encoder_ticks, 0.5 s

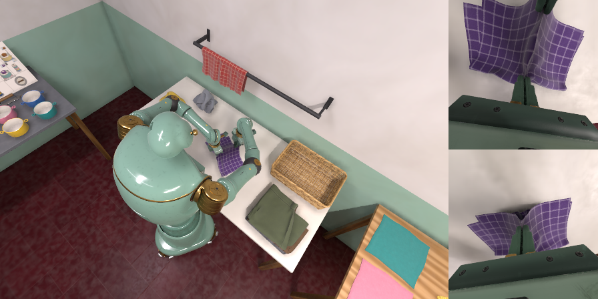R joints 68 8 -73 58 103 -107 -75, 515 -45 85, -15 7 -99, -41 -91 -1, 2. L joints 76 17 -102 103 84 -90 95, 397 11 84, 15 -6 -99, -41 -91 -1, 2. Torso joints 368. Base. Camera -155 -414 1288, 43 29 -86, 64 -77 6
2816,2136,1212,2712,3221,836,1197,2,2910,2237,893,3222,3009,1028,3133,2,368,0,0,2048

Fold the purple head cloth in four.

2868,2218,1222,2853,3309,787,1333,0,3004,2223,914,3259,3123,957,3118,0,369,0,0,2048
